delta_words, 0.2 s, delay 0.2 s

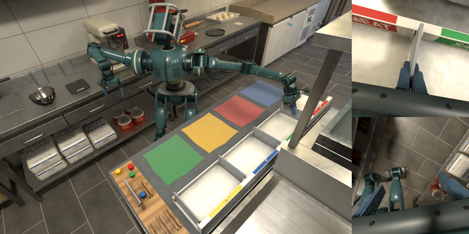R -467 692 1068, 0 100 0, -98 0 18, 110. L 646 814 911, 27 90 -33, -77 0 -64, 5. Base. Camera 876, -6 65 75, 100 9 0

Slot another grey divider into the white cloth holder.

R right 0 L down 10 close 5 B500500500
